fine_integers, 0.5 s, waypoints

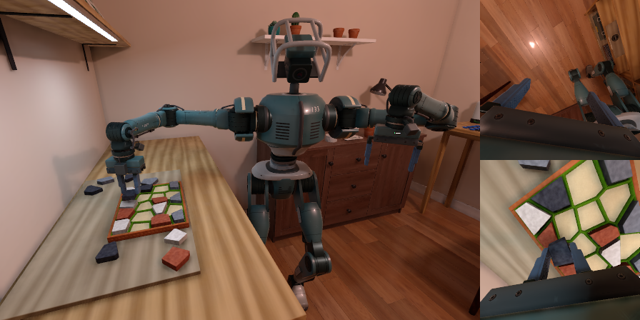R 254 -624 76, -1 0 -100, 7 100 0, 38. L 357 223 186, -1 0 -100, -50 -87 0, 110. Base. Camera 1005 -291 462, -93 6 -36, 7 100 -1
25365,-62413,7633,-1098,-31340,14,3836,35675,22279,18564,30346,-8046,-144,10990,0,0,0

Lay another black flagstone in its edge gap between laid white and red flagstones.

33807,-57868,7669,-13682,-28296,57,3061,35683,22267,18569,30342,-8043,-144,10990,8,-5,5
